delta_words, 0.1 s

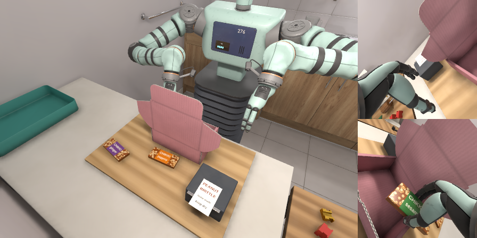R -23 468 560, 0 100 1, -21 1 -98, 45, tips 12 10 105, 18 67 105, 3 68 105. L 225 390 432, 0 100 0, 53 0 85, 69, tips 13 1 105, 18 -80 105, 4 -80 105. Base. Camera 600, 1 67 74, 100 -2 0

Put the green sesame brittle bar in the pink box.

R right 36 down 17 near 27 tipnear 1 cw 13 close 14t501518497i499488499m500494500 L right 1 tipaway 0t500500500i500500500m500499500 B500500500
